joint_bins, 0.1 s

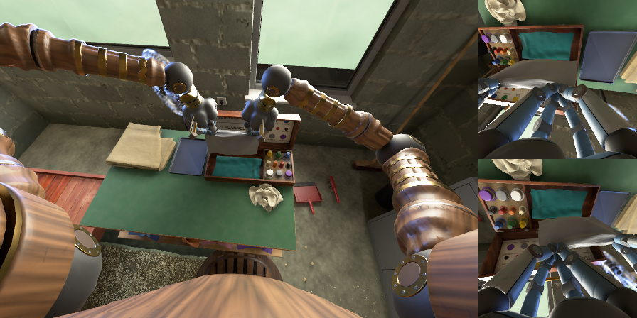R joints 35 64 -80 119 62 -97 30, 614 -14 1122, 19 19 -96, 67 69 27, 0, tips 0 -10 181, 10 0 184, -3 4 181, -16 -1 181. L joints 50 105 -109 123 85 -52 28, 613 153 1117, 18 -19 -97, -67 70 -26, 0, tips 0 11 181, 10 1 182, -1 -8 183, -14 -3 179. Torso joints 478. Camera 105 4 1708, 53 4 -85, 7 -100 0

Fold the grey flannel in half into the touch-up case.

130 128 127 127 127 129 126 0 128 128 128 128 128 128 128 128 128 128 128 128 126 127 127 126 128 128 129 0 128 128 128 128 128 128 128 128 128 128 128 128 129
